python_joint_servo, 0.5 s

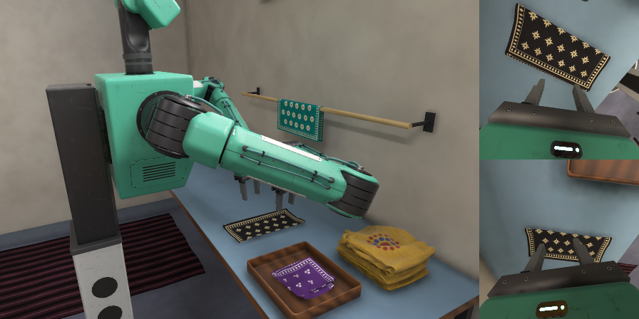R joints 65 31 -86 109 66 -80 -28, 501 -51 124, 4 15 -99, -96 -27 -8, 58. L joints 91 29 -120 121 70 -62 23, 438 89 125, 7 -5 -100, -96 -27 -6, 58. Torso joints 738. Base. Camera -109 -902 637, 43 85 -31, 89 -46 -3
right.servo_j([1.133, 0.541, -1.498, 1.903, 1.155, -1.394, -0.493])
right.gripper.move(0.058)
left.servo_j([1.596, 0.512, -2.091, 2.115, 1.219, -1.091, 0.399])
left.gripper.move(0.058)
torso.move(0.738)
base.move(0.000, 0.000, 0.000)

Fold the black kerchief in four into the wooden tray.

right.servo_j([1.094, 0.484, -1.473, 1.929, 1.151, -1.476, -0.146])
right.gripper.move(0.061)
left.servo_j([1.609, 0.565, -2.085, 2.006, 1.399, -0.984, -0.100])
left.gripper.move(0.061)
torso.move(0.739)
